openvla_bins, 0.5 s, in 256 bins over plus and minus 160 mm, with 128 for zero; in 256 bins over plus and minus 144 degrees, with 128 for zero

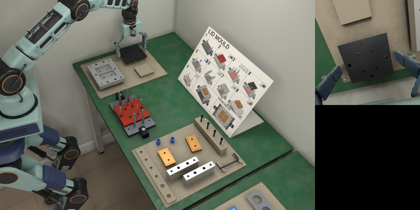R -137 -283 1663, -1 69 73, -87 35 -35, 138. Base. Camera 1059, 1 -68 -73

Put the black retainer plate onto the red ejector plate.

128 134 135 128 128 128 254 128 128 128
